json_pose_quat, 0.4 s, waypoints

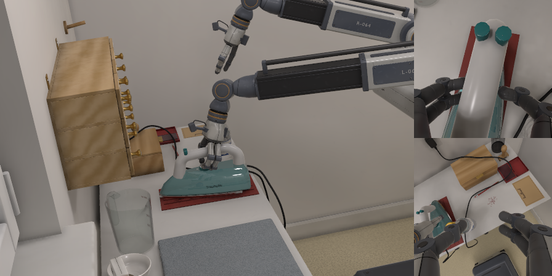R 665 -288 318, 46 -10 -88, -42 -90 -13, 49, tips 0 -34 145, 12 33 146, -12 33 146. L 793 -44 88, 38 12 -92, 14 -99 -7, 42, tips 0 30 129, 12 -29 130, -12 -30 131. Camera 988 1544 867, -12 -91 -39, -98 18 -11
{"right": {"position": [0.665, -0.288, 0.318], "rotation": [0.008, -0.943, 0.225, -0.245], "gripper": 0.049, "thumb": [0.000, -0.034, 0.145], "index": [0.012, 0.033, 0.146], "middle": [-0.012, 0.033, 0.146]}, "left": {"position": [0.793, -0.044, 0.088], "rotation": [0.047, -0.977, -0.060, -0.197], "gripper": 0.042, "thumb": [0.000, 0.030, 0.129], "index": [0.012, -0.029, 0.130], "middle": [-0.012, -0.030, 0.131]}}

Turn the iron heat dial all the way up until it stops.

{"right": {"gripper": 0.050}, "left": {"position": [0.792, -0.044, 0.088], "rotation": [0.051, -0.976, -0.079, -0.197], "gripper": 0.030, "thumb": [0.000, 0.023, 0.128], "index": [0.012, -0.024, 0.129], "middle": [-0.012, -0.024, 0.130]}}
